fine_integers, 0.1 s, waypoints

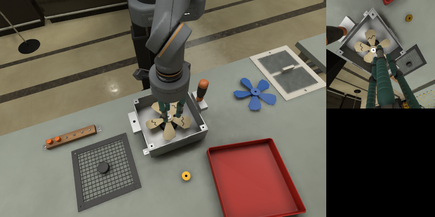R 519 -16 150, 2 1 -100, 98 21 2, 36. Base. Camera 807 -63 687, -50 4 -86, 15 99 -4
51850,-1584,15022,19700,24345,229,3629,0,0,0

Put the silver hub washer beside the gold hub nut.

48399,-1997,12615,20070,24213,-24,3632,-1,27,0
